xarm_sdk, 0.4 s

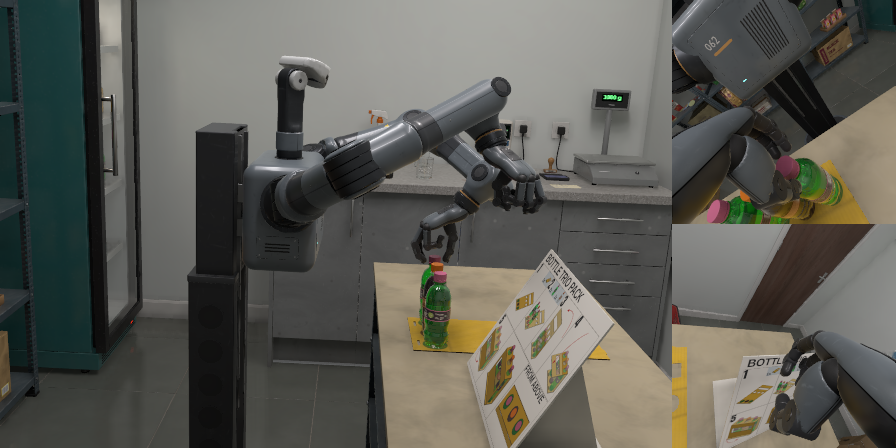R 540 -279 339, 0 0 -100, 73 -68 0, 12, tips 17 27 107, 26 66 109, 6 44 75, -13 40 67. L 407 -36 172, -1 0 -100, 100 7 -1, 38, tips 17 -19 123, 26 -74 125, 6 -74 125, -13 -41 65. Base. Camera 251 -1788 663, -4 97 -24, 100 6 4
right.set_servo_cartesian([539.9, -279.1, 338.7, -179.9, -0.1, 47.0])
right.set_gripper_position(105)
right.move_thumb(17.3, 26.5, 107.2)
right.move_index(25.7, 65.8, 108.8)
right.move_middle(5.6, 43.9, 75.3)
right.move_ring(-13.1, 40.3, 67.0)
left.set_servo_cartesian([406.6, -36.4, 172.4, -179.7, 0.0, 94.3])
left.set_gripper_position(336)
left.move_thumb(16.5, -19.2, 123.2)
left.move_index(26.0, -73.7, 124.8)
left.move_middle(5.6, -73.7, 124.7)
left.move_ring(-13.2, -40.7, 65.0)
base.move(0.0, 0.0, 0.0)

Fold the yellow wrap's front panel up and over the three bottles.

right.set_servo_cartesian([542.2, -269.3, 338.0, -179.8, -0.4, 44.5])
right.move_thumb(17.3, 26.4, 107.2)
right.move_index(25.5, 66.0, 108.9)
right.move_middle(5.6, 43.9, 75.4)
right.move_ring(-12.9, 40.3, 66.7)
left.set_servo_cartesian([406.7, -36.0, 186.8, -179.7, 0.0, 94.4])
left.set_gripper_position(409)
left.move_thumb(16.5, -15.3, 123.2)
left.move_index(26.0, -78.7, 124.8)
left.move_middle(5.6, -78.7, 124.7)
left.move_ring(-13.2, -40.0, 66.5)
